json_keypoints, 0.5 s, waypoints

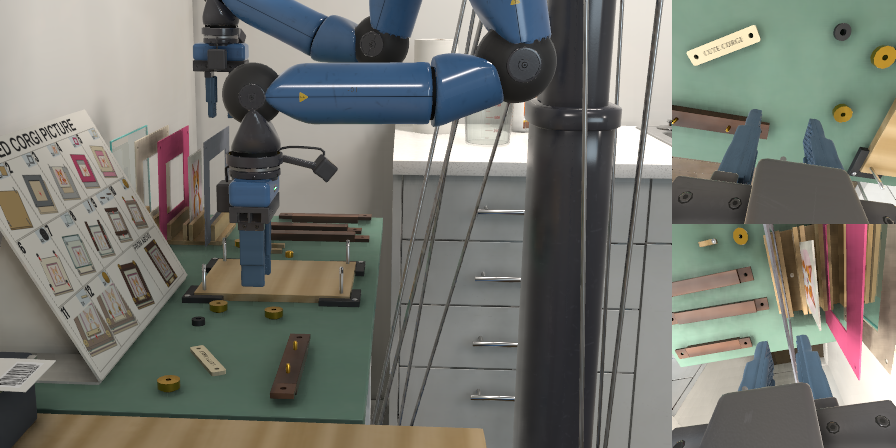R 458 -328 230, 1 -1 -100, 100 0 1, 25. L 306 245 92, 0 -1 -100, 0 -100 1, 42. Base. Camera 126 1348 418, 7 -97 -23, -100 -7 0
{"right": {"points": [456.7, -326.8, 350.2, 435.6, -327.8, 230.0, 480.5, -327.7, 230.5]}, "left": {"points": [305.4, 245.9, 212.3, 305.8, 213.9, 92.5, 305.8, 276.3, 92.1]}, "base": [0.0, 0.0, 0.000]}

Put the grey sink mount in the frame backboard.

{"right": {"points": [460.2, -332.0, 344.3, 438.6, -332.1, 224.2, 483.5, -332.1, 224.5]}, "left": {"points": [312.9, 238.2, 211.2, 312.7, 207.3, 91.1, 312.7, 269.8, 91.3]}, "base": [1.4, -2.2, -0.001]}
